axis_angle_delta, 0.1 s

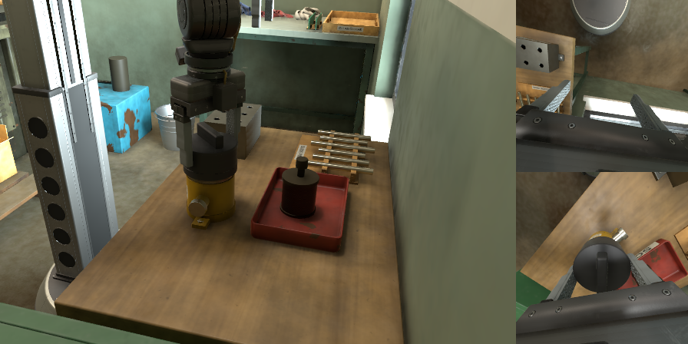R 504 -403 114, 0 -1 -100, 45 89 -1, 86. L 442 118 242, 0 0 -100, 0 100 0, 110. Camera 738 -982 403, -23 85 -47, 96 27 4

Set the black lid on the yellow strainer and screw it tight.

right position: 0.0 0.0 0.0; gripper: 10.0
left position: 0.0 0.0 0.0
